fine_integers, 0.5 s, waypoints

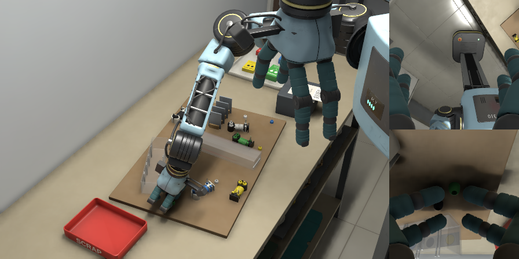R 518 -282 12, 20 -22 -96, 73 68 0, 17, tips 19 -17 109, 19 16 109, -19 16 109, -19 -16 109. L 462 197 634, 0 0 -100, 0 -100 0, 112, tips 19 66 131, 19 -66 131, -19 -66 131, -19 66 131. Base. Camera 766 705 1040, -25 -75 -61, -95 32 0
51811,-28193,1156,11412,26250,-1720,1690,1855,-1680,10886,1857,1629,10880,-1857,1643,10907,-1857,-1642,10906,46210,19748,63435,-31412,-1,-9,11170,1857,6608,13105,1857,-6611,13103,-1857,-6610,13103,-1857,6611,13103,0,0,0

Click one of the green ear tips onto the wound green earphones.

51783,-28209,944,11414,26232,-1726,133,1855,-869,10873,1857,870,10869,-1857,723,10907,-1857,-723,10907,46264,19746,63418,-31410,-2,-3,11170,1857,6608,13105,1857,-6611,13103,-1857,-6610,13103,-1857,6611,13102,17,-7,5
